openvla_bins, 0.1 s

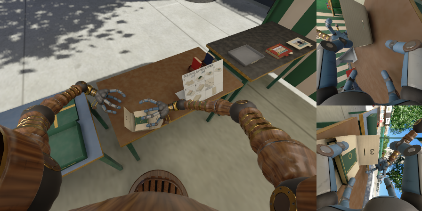R -98 64 966, -97 25 6, -26 -94 -20, 160, tips 0 -90 179, 90 0 179, 0 90 179, -87 1 179. L -308 -12 1028, 83 43 35, -51 85 17, 132, tips 0 76 179, 76 0 179, 0 -75 179, -75 0 178. Base. Camera 948, 0 -55 -84

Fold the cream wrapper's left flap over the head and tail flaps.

128 128 128 128 128 128 214 128 128 128 128 128 128 128 128 128 127 128 128 127 138 121 127 127 118 172 128 128 128 128 128 128 128 128 128 128 128 128 128 128 128
